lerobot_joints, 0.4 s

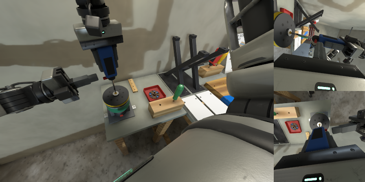R joints 131 28 -112 102 -55 83 66, 397 -92 322, 1 0 -100, 3 100 0, 42. L joints 92 44 -110 109 28 32 -37, 402 -33 289, -3 -100 0, 0 0 100, 0. Torso joints 466. Base. Head -30 48. Camera 107 -39 497, 58 -33 -74, -50 -87 0
{"right_j1.pos": 131.3, "right_j2.pos": 27.8, "right_j3.pos": -112.3, "right_j4.pos": 101.8, "right_j5.pos": -55.1, "right_j6.pos": 83.1, "right_j7.pos": 66.3, "right_grip.pos": 38, "left_j1.pos": 92.2, "left_j2.pos": 43.7, "left_j3.pos": -110.4, "left_j4.pos": 108.7, "left_j5.pos": 27.9, "left_j6.pos": 31.6, "left_j7.pos": -36.8, "left_grip.pos": 0, "t1.pos": 465.8, "forward.pos": 0.0, "left.pos": 0.0, "turn_left.pos": 0.0, "pan.pos": -29.9, "tilt.pos": 47.9}

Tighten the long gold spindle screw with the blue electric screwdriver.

{"right_j1.pos": 130.5, "right_j2.pos": 28.0, "right_j3.pos": -112.9, "right_j4.pos": 102.4, "right_j5.pos": -55.7, "right_j6.pos": 82.0, "right_j7.pos": 66.4, "right_grip.pos": 29, "left_j1.pos": 92.3, "left_j2.pos": 43.6, "left_j3.pos": -110.4, "left_j4.pos": 108.5, "left_j5.pos": 27.9, "left_j6.pos": 31.8, "left_j7.pos": -36.6, "left_grip.pos": 0, "t1.pos": 465.1, "forward.pos": -0.1, "left.pos": 0.0, "turn_left.pos": 0.0, "pan.pos": -29.9, "tilt.pos": 47.9}
